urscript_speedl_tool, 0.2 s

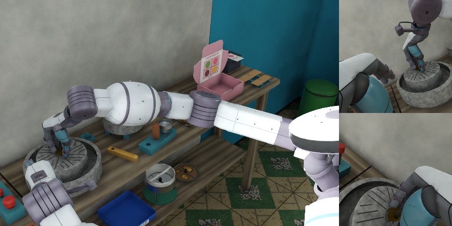R -355 806 991, -1 100 0, -81 -1 59, 30, tips 22 30 153, 30 80 155, 6 82 155. L -311 750 744, -8 90 42, 59 39 -71, 119, tips 21 14 152, 30 -130 154, 6 -130 154. Base. Camera 1722, 1 55 84, 100 -2 0

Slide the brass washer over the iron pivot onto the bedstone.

speedl(in_tool([0.000, 0.000, 0.000, 0.00, 0.00, 0.00]), a=5) # right
rq_move(223) # right
set_thumb([0.000, -0.010, 0.000]) # right
set_index([0.002, 0.006, 0.000]) # right
set_middle([0.000, 0.000, 0.000]) # right
speedl(in_tool([0.000, 0.000, 0.000, 0.00, 0.00, 0.00]), a=5) # left
rq_move(0) # left
set_thumb([0.000, 0.000, 0.000]) # left
set_index([0.000, 0.000, 0.000]) # left
set_middle([0.000, 0.000, 0.000]) # left
set_base([0.000, 0.000, 0.00])
